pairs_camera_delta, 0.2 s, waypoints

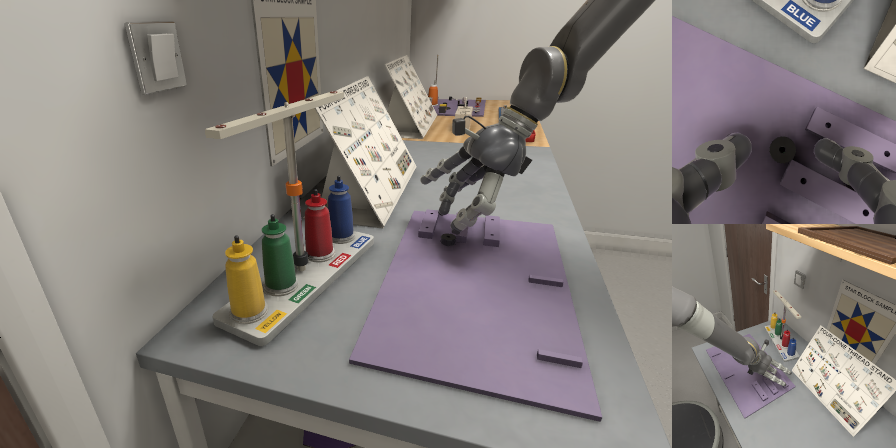R 221 -21 770, -48 80 36, -7 -44 90, 52, tips 0 -39 176, 30 123 159, 0 36 178, -30 125 156. Base. Camera 404, -4 -90 -44

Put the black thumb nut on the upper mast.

position x=+1 y=+11 z=+5 rotation rx=+0.0 ry=-0.9 rz=-0.1 grip=-13 thumb thumb_x=+0 thumb_y=+8 thumb_z=+0 index index_x=+0 index_y=+3 index_z=-2 middle middle_x=+0 middle_y=-5 middle_z=+0 ring ring_x=+0 ring_y=-1 ring_z=+0 | base forward=+0 left=+0 turn_left=+0.0
